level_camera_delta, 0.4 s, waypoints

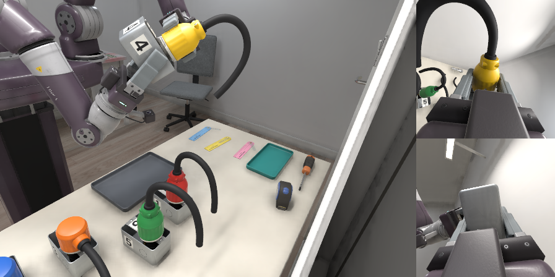R -94 95 490, 64 -76 8, 27 13 -95, 64. L -50 74 504, 9 1 -100, -55 -84 -6, 54. Camera 512, 4 50 87, 100 -7 0

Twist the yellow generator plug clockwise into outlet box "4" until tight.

R498499500502499500490 L495503485520515505521
